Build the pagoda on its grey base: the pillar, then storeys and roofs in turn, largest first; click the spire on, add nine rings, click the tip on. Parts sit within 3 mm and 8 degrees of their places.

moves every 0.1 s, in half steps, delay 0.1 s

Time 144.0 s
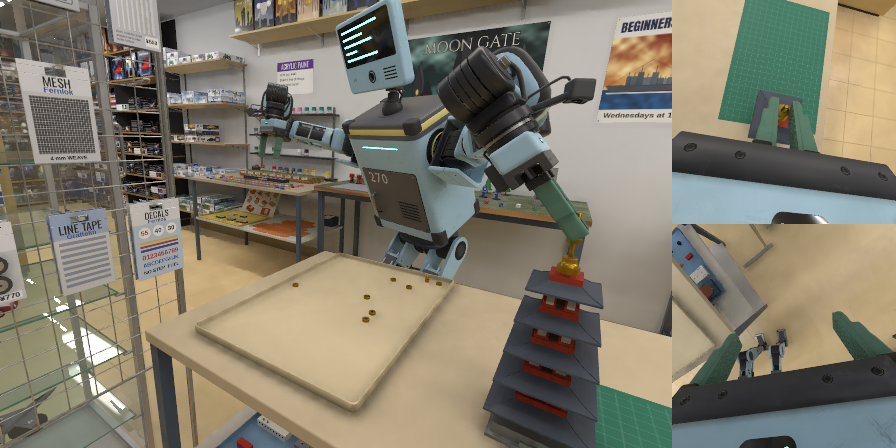C514 R441521555485598489442500581110e444494634 L574527343552577463442500418014e594490423

L500512500
L500512500
L500512500
L500510500
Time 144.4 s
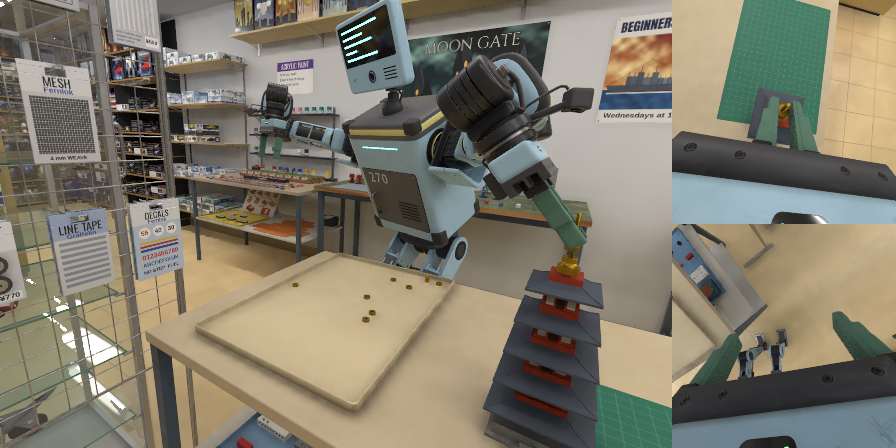C514 R441521555485598489442500581110e444494634 L574530343552577463442500419014e594491423

L500510500
L500510500
hold
L500500500
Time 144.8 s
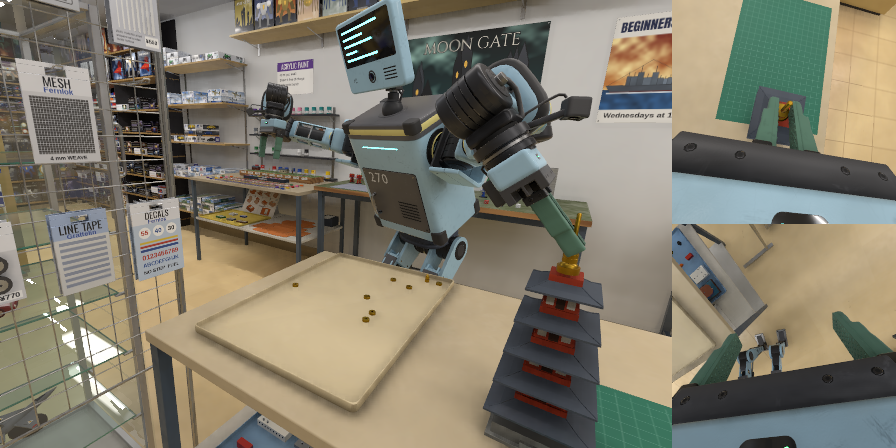C514 R441521555485598489442500581110e444494634 L574531343552577463442500418014e594492423

hold
hold
hold
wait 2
L501500498500500500513
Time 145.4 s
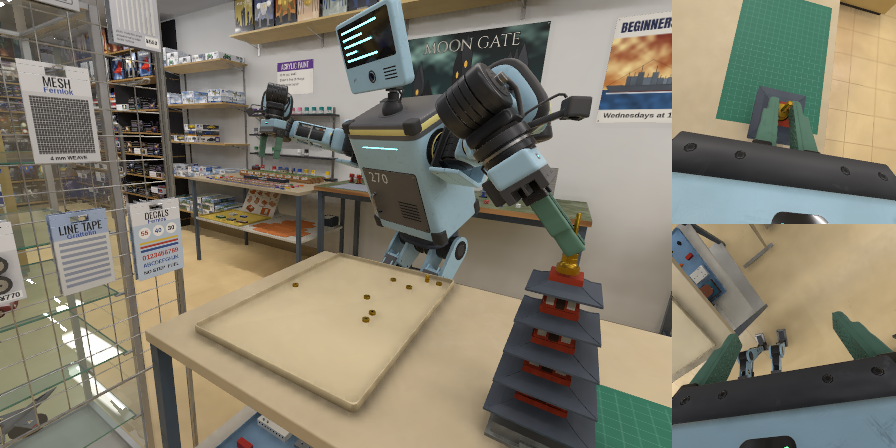C514 R441521555485598489442500581110e444494634 L574531343552577463442500418014e594492423

hold
hold
hold
L499498502
L488486508
